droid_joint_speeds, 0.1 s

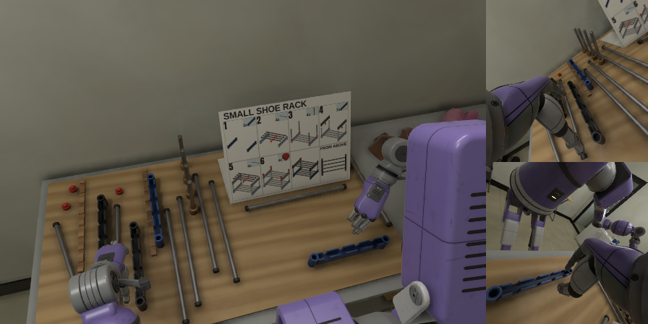R joints 90 47 -57 108 116 -90 -77, 389 -100 141, 0 17 -99, -69 71 12, 18, tips 15 24 124, 15 70 125, 6 44 75, -10 40 66. L joints 16 57 46 108 68 -87 -7, 402 512 150, 0 0 -100, -100 0 0, 96, tips 15 12 123, 21 -106 124, 4 -106 125, -13 -107 122. Torso joints 388. Base. Camera 18 352 982, 60 -19 -77, -26 -96 3

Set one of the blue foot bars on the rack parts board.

[0.09, -0.24, -0.23, -0.12, 0.02, -0.43, -0.87, 0.81, 0.000, 0.000, 0.000, 0.000, 0.000, 0.000, 0.000, 0.000, 0.000, 0.000, 0.000, 0.000, 0.01, 0.01, 0.01, 0.01, 0.01, -0.01, 0.01, 0.00, 0.000, 0.000, 0.000, 0.000, 0.000, 0.000, 0.000, 0.000, 0.000, 0.000, 0.000, 0.000, -0.006, 0.000, 0.000, 0.00]
